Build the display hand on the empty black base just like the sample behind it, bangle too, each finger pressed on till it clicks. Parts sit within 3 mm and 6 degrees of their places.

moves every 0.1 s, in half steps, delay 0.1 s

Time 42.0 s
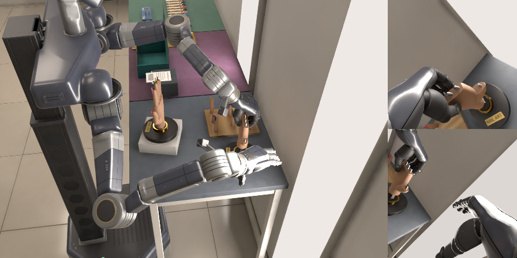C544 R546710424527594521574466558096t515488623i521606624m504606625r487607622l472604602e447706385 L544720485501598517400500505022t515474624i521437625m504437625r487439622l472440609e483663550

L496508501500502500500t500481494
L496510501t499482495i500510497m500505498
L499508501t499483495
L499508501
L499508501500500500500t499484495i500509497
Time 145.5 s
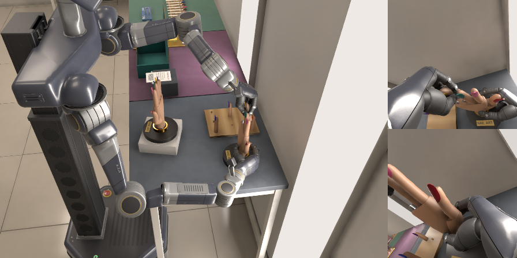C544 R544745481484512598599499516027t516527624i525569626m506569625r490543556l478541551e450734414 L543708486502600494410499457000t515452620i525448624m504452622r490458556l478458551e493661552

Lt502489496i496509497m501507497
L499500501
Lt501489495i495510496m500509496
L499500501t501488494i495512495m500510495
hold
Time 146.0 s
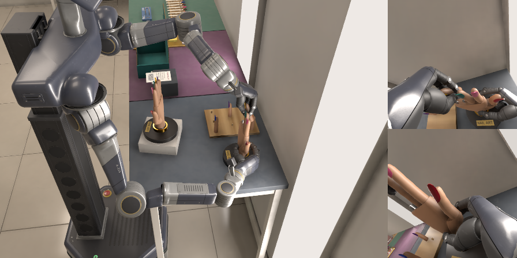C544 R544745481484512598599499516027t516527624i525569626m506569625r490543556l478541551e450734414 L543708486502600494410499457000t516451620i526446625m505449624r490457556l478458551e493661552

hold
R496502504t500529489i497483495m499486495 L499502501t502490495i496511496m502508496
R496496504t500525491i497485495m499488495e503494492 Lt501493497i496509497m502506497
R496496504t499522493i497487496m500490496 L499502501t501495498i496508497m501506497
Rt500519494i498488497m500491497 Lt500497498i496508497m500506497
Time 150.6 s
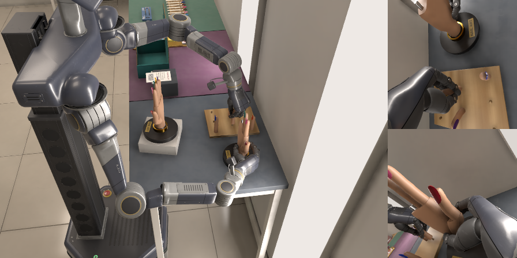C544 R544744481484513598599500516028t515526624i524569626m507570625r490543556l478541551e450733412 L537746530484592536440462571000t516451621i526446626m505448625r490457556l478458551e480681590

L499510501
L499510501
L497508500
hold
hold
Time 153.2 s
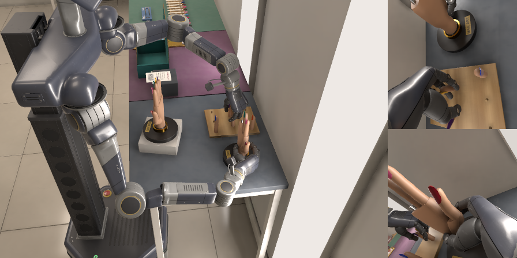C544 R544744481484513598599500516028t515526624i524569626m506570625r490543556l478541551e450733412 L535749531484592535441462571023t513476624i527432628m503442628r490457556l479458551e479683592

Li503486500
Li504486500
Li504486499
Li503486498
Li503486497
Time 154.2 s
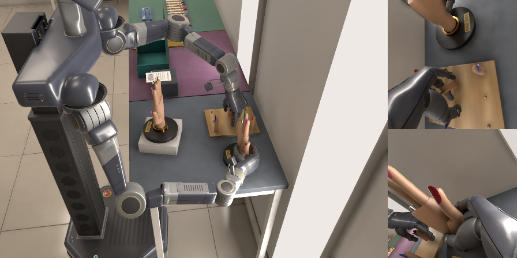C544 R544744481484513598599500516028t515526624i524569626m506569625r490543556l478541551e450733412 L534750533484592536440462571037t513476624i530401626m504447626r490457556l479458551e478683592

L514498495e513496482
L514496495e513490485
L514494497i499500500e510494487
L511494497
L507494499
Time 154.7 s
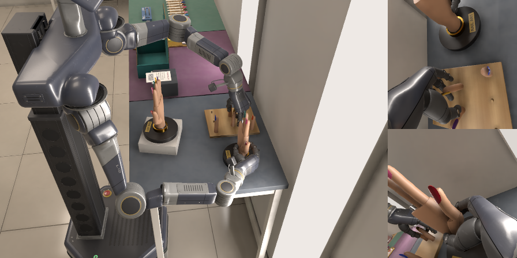C544 R544744481484512598599500516028t515526624i524569626m506569625r490543556l478541551e450734412 L538749532484592536440461570037t513477624i522402626m504447626r490457556l479458551e480682590

hold
hold
hold
hold
Le504488496
Le509462494
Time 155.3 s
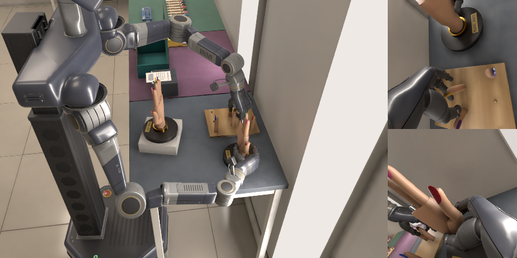C544 R544744481484513598599500516028t515526624i524569626m506569625r490543556l478541551e450733412 L539749531484592536440462571037t513477624i521401626m504447626r490457556l479458551e481682589

Le510448493
Le510450490
Le507466490
hold
hold
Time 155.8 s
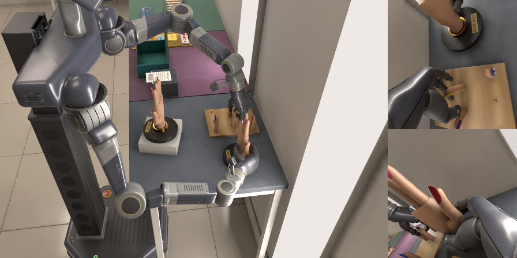C544 R544744481484513598599500516028t515526624i524569626m506569625r490543556l478541551e450733412 L539748531484592536440462571037t513477624i521401626m504447626r490457556l479458551e483670588

hold
hold
L499498501494502500500t502502501i502506500m502481499r500503510l500503509
L499498501489506497500i502510500
L500500500484506496500i502510499m502485499
L499502499482506496500i501509500
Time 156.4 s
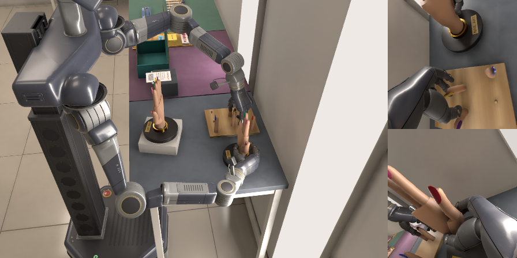C544 R544744481484512598599500516028t515526624i524569626m506569625r490543556l478541551e450733412 L540748531485593533442465573043t515478625i523408626m506433626r490460564l478461558e481671589

L500502497479508496500i500511500
L501500499479508496500i500512500
L501500499480506497500i500511500
L500502500480506497500t500495499i500499500m500502500e486526514
L500502500480508497500t500500499i500503500m500499500
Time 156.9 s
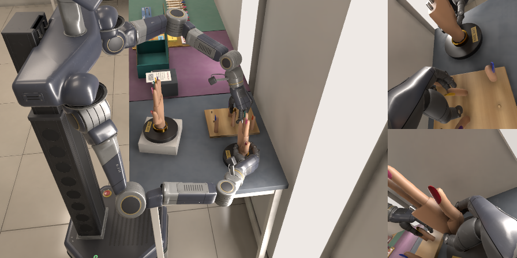C544 R544744481484513598599500516028t515526624i524569626m506569625r490543556l478541551e450733412 L541749530490598516445481582037t515479625i524425626m506428625r490460566l478461560e476679595

L501500499480508497500t500501500m500499500
L501500499482506498500m500499500
L499502499484504498500
L494500497
L490498496
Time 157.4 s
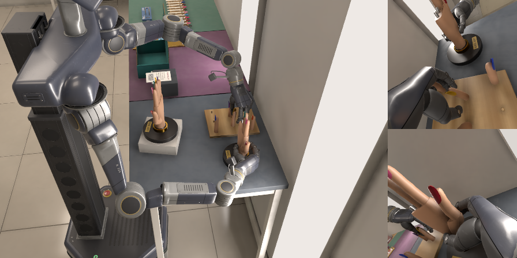C544 R544744481484513598599500516028t515526624i524569626m506569625r490543556l478541551e450733412 L542750529493600500450496587036t515479624i524428626m506427625r490460566l478461560e472687598

L487498496
L487500496
L490500496
L490498496
hold
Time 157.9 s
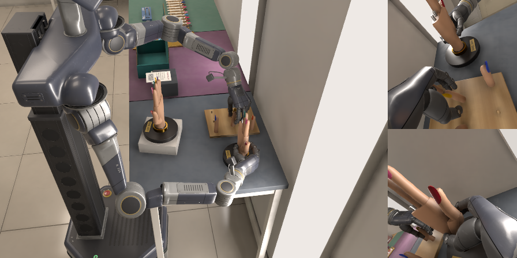C544 R544744481484513598599500516028t515526624i524569626m506569625r490543556l478541551e450733412 L540750528493600498451498587036t515479625i524428626m506427625r490460566l478461560e471687599

hold
hold
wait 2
L499500499
hold
hold
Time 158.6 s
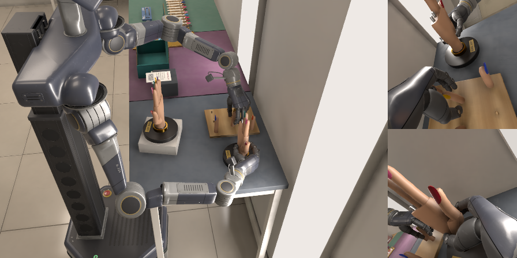C544 R544744481484513598599500516028t515526624i524569626m506569625r490543556l478541551e450733412 L539750527493600498450498587036t515479625i524428626m506427625r490460566l478461560e471687599

hold
L497502500499500499500t500494500i500506500m500505500
L497504500499498499500
Lt500495500i500506500m500505500
L496500501t500495500i500506500m500505500
Lt500495500i500506500m500505500
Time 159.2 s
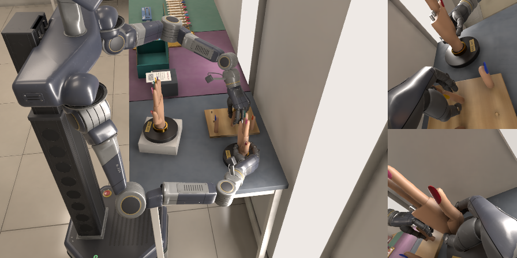C544 R544744481484513598599500516028t515526624i524569626m506569625r490543556l478541551e450733412 L539751527494600498450499586025t515473625i524434626m506432625r490460566l478461560e471688600

Lt500495500i500506500m500505500
Lt500495500i500506500m500505500
Lt500495500i500506500m500505500
Lt500497500i500507500m500505500
Lt500500499i500501499m500503500
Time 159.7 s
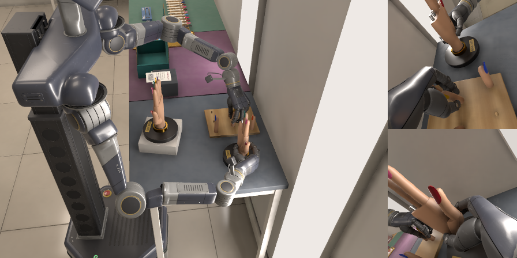C544 R544744481484513598599500516028t515526624i524569626m506569625r490543556l478541551e450733412 L539751527494600498450499586010t515467625i524443626m506441626r490460566l478461560e471688600

Lt500494498i499503498m500502499
Lt501488497i499504498m500503498r500499498l501499498
Lt501485496i499506498m499504498r500500497
Lt501487496i498507498m499505498r500500497l501500497
L497496500t501491497i498506498m500504498r500500497l501500498
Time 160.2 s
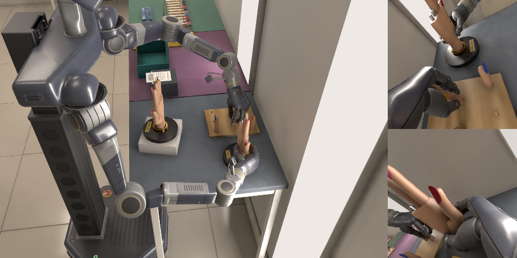C544 R544744481484513598599500516028t515526624i524569626m506569625r490543556l478541551e450733412 L539751527494600498450499586008t515465624i524443626m506441626r490459564l479460558e471688600

L499484501t501490497m500505498r500500497l500500498
L499466501499496499500i499507498r500500497l500500498e501482504
L497448500499482499500r500500497l500500498e500462511
L497436497500468500500l500499498e500442514
L497434494499458501500r500499497l500499498
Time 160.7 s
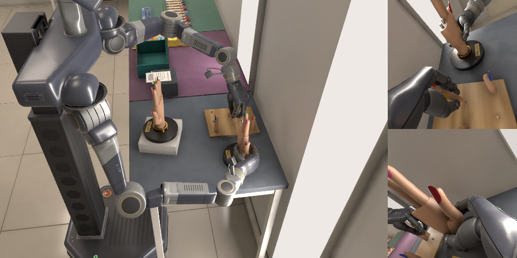C544 R544744481484513598599500516028t515526624i524569626m506569625r490543556l478541551e450733412 L539743527494600497442499581008t515465624i524444626m506441625r490460559l479460554e470684601

L499438490499454501500t501488496i498507497m500505497l500499498
L499444484500454500500t502487496m500506497l500499498
L500452480500458500500t502485495i498508497m500507497r500499499
L499464482500468500500e513448482
L497476489500478500500t501488496i498507497m499505497r500499499
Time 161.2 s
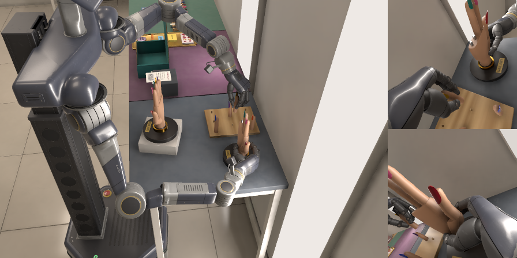C544 R544744481484513598599500516028t515526624i524569626m506569625r490543556l478541551e450733412 L539728523496600495415499553007t515465624i524444626m507442625r490458557l478458551e471666602

L499488496t501490497i498506498m499504498r499499499
hold
hold
Lr500499500
L497498500500498500500
Le501532504
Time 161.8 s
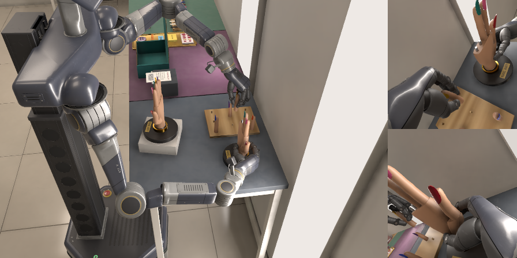C544 R544744481484513598599500516028t515526624i524569626m506569625r490543556l478541551e450733412 L540726523496600494412499547008t515465624i524443626m506441625r490457556l478458551e472661600

L497500500500500500500e500560508
Le500564506
Le499562501
Le500568494
L497496500
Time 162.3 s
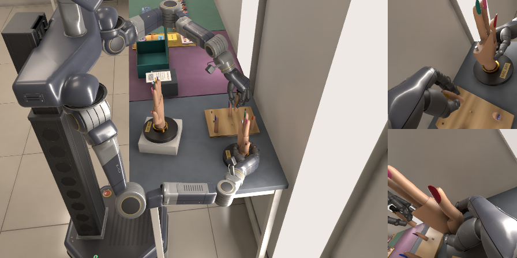C544 R544744481484512598599500516028t515526624i524569626m506569625r490543556l478541551e450734412 L540726523496600494411499546008t515465624i524443626m506441625r490457556l478458551e472674602

hold
hold
hold
L499484490500494500500t501488496i499508497m500505498
L500468475500486500500t501485495i498510496m500507497
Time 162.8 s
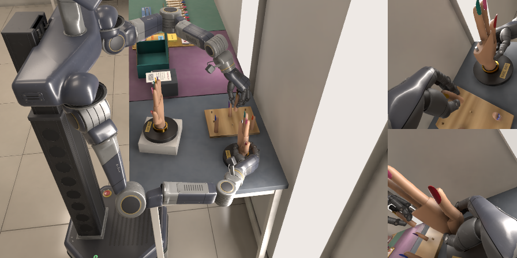C544 R544744481484513598599500516028t515526624i524569626m506569625r490543556l478541551e450733412 L539726523496600494411499546008t515465624i524443626m506441625r490457556l478458551e471679601

L501456446499470499500t501484495
L505450422499454499500
L507448407499446499500t502483494
L507450404500444497500t502481493i498511496m500509496e562452386
L505458408500446497500t503479492m500510496e552458376
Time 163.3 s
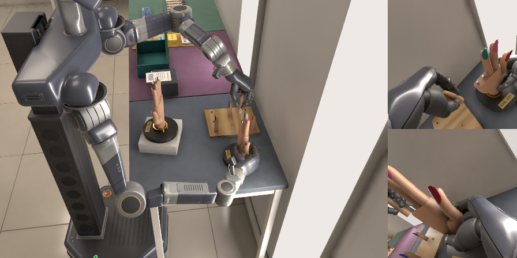C544 R544744481484512598599500516028t515526624i524569626m506569625r490543556l478541551e450733412 L542714504499600492401499511007t514465624i524444626m506442625r490457556l478458551e483670587

L504468415499452499500t503478491i497512495m500510495e538472382
L502484439499464499500e522482408
L500500463499476499500t502482493i497511496m499509496
R496498504 L499504484t502479492i497512495m499510495
Lt502485495i497509497m499507497
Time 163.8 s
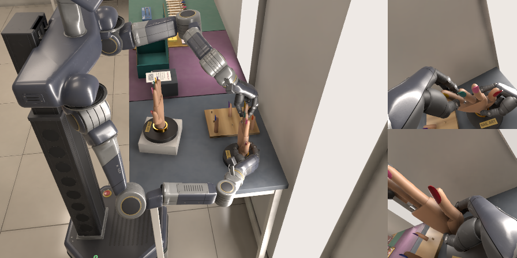C544 R544744481484512598599500516028t515526624i524569626m506569625r490543556l478541551e450733412 L543709487502600492403500477006t515464624i524444626m506442625r490457556l478458551e492663561

Li497509496
hold
L497498503500500500500
hold
L494498500501500499500
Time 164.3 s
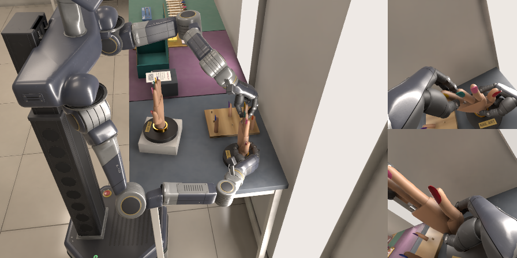C544 R544744481484513598599500516028t515526624i524569626m506569625r490543556l478541551e450733412 L543709487502600492403500476007t515465624i523444625m506442625r490457556l478458551e492663560

L492498497501498496500
L492500497500498494500
L494506500
L496512501
L497514503
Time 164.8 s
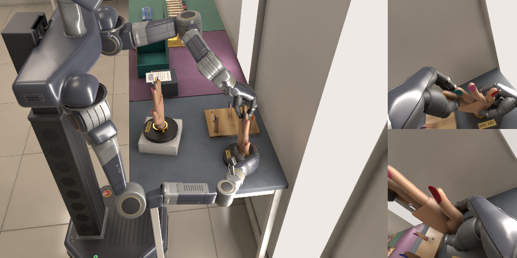C544 R544744481484513598599500516028t515526624i524569626m506569625r490543556l478541551e450733412 L542710486505600493403503475007t515465624i523444625m506442625r490457556l478458551e492663559

L499512501
L499510501
L496506501
L496502501
Rt502512497i499490497m500492496
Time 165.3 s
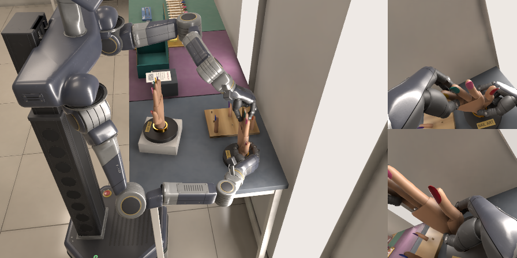C544 R544744481484513598599500516028t515526624i524569626m506569625r490543556l478541551e450733412 L542713486505600493403503475007t515465624i523444625m506442625r490457556l478458551e492665559

hold
hold
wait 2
L497498503
hold
L497498503
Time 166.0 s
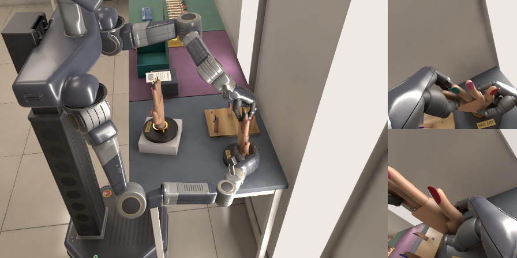C544 R544744481484513598599500516028t515525624i525568626m506569624r490543556l478541551e450733412 L542713486505600493403503475007t515465624i523444625m506442625r490457556l478458551e492665560

hold
hold
L496500501503506500500
L496502501504510499500
L497504503501508499500
L497506503
